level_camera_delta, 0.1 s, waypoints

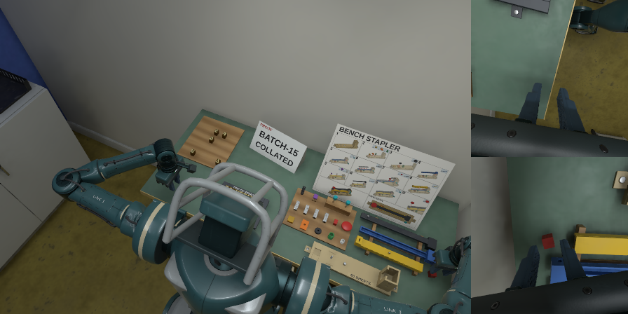R 704 1138 347, -1 100 -1, -98 -1 18, 32. L -220 1051 638, 1 100 0, -45 1 -89, 25. Base. Camera 1203, 1 81 59, 100 -1 0

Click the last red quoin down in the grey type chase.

R500527501500500500500 L498501500500499501500 B500500500
